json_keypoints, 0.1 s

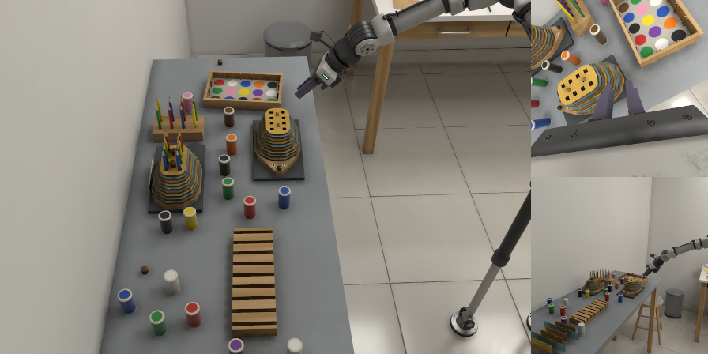R 744 -384 121, 64 -9 -76, -30 -94 -15, 21. Base. Camera 889 809 1032, -3 -69 -72, -100 4 0
{"arm": {"points": [667.2, -373.6, 212.2, 750.5, -364.8, 123.8, 737.9, -403.5, 117.8]}, "base": [0.0, 0.0, 0.000]}

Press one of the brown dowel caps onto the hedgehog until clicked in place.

{"arm": {"points": [672.4, -380.9, 217.4, 753.0, -371.9, 126.2, 734.0, -410.4, 116.3]}, "base": [-0.1, 0.0, 0.000]}
